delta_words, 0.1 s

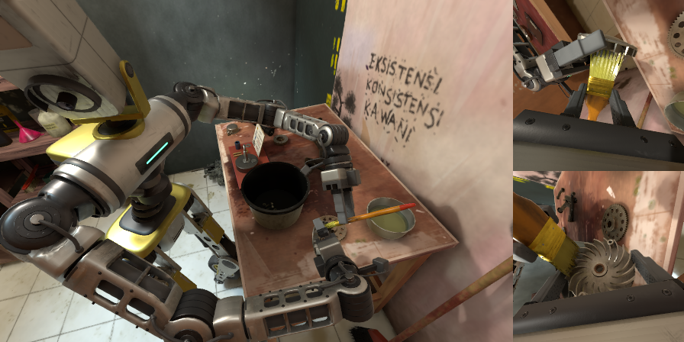R 134 576 318, 1 55 84, 34 78 -52, 106. L 182 501 339, 8 65 -75, 63 55 55, 40. Base. Camera 1474, -6 69 72, 100 9 0

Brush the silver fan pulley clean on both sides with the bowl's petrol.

R right 1 up 1 near 1 cw 1 close 10 L left 14 up 11 near 12 tipaway 0 close 10 B500500500
